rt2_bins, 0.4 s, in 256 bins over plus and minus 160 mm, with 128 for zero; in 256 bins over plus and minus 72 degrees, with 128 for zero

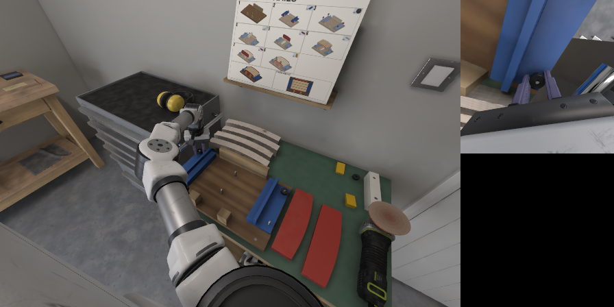R 779 408 42, 0 0 -100, -50 87 0, 28. Base. Head 22 45. Camera 244 30 663, 66 27 -71, 37 -93 0

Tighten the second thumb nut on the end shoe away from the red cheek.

0 128 128 128 128 128 52 213 128 128 128 128 128
